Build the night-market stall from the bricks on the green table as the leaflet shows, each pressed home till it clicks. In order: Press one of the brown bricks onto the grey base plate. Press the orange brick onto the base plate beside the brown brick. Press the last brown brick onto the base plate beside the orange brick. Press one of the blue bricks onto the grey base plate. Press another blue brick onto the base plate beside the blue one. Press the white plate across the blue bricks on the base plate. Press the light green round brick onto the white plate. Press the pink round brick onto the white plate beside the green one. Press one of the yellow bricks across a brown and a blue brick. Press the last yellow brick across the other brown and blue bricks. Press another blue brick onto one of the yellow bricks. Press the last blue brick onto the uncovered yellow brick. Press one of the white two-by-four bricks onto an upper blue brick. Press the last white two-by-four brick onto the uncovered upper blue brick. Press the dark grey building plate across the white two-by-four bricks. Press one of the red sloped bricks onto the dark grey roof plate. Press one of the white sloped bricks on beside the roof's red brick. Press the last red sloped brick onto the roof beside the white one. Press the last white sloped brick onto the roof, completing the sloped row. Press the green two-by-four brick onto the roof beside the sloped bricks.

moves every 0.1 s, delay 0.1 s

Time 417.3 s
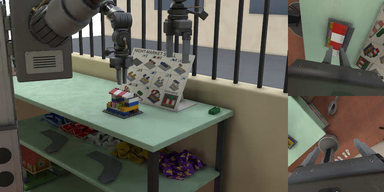C516 R528549541500600500534500406110e509470484 L472599666501600500571500571022e444504714

L495498501
hold
hold
hold
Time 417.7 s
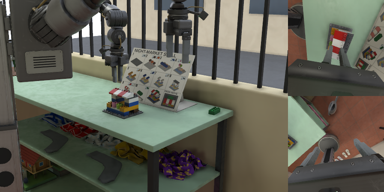C516 R529549541500600500534500406110e509470484 L470598667500600500571500571022e444504715

B500500505
B500500513
B500500523
B500500533
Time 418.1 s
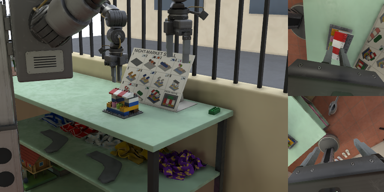C516 R529549544500600500536500407110e512470488 L468598668500600500569500572022e439504716

R500500502 L499500502 B500500542
B500500550
R499499502 B500500556
L499500500 B500500562
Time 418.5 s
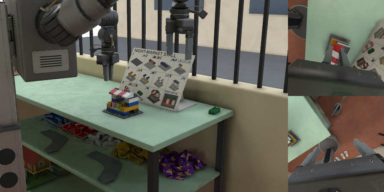C516 R532549560500600500547500411110e520470500 L456598676500600500561500580022e423504720

L499500500500499500500 B500500569
B500500574
B500500578
R499500501 B500500579
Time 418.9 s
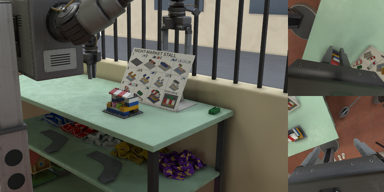C516 R531549587500600500563500423110e532470527 L433598686500600500543500591022e392504723

B500500581
B500500582
B500500581
B500500580
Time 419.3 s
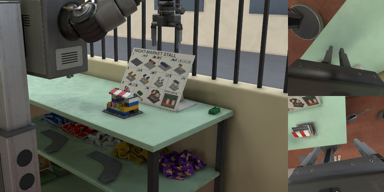C516 R521549624500600500582500443110e539470570 L401598692500600500516500599022e347504715

B500500575
B500500572
B500500567
B500500560
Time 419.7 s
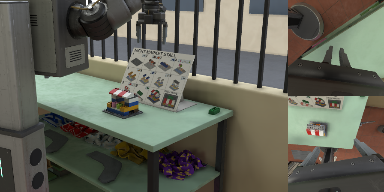C516 R508549648500600500592500460110e537470594 L376598691500600500496500600022e323504704

B500500553
R501500499 B500500546
L501500500 B500500538
B500500528
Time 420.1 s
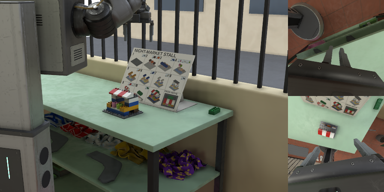C516 R494549665500600500597500476110e531470617 L357598686500600500480500598022e302504691

R501500499 L502499500 B500500519
B500500510
R502500499 L502499500500501500500
L501500500
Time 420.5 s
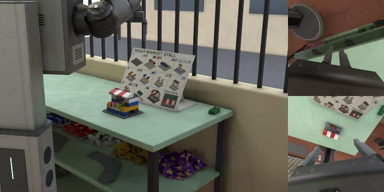C516 R488549671500600500598500482110e528470625 L350598683500600500474500597022e295504685

Le501497500
hold
hold
hold
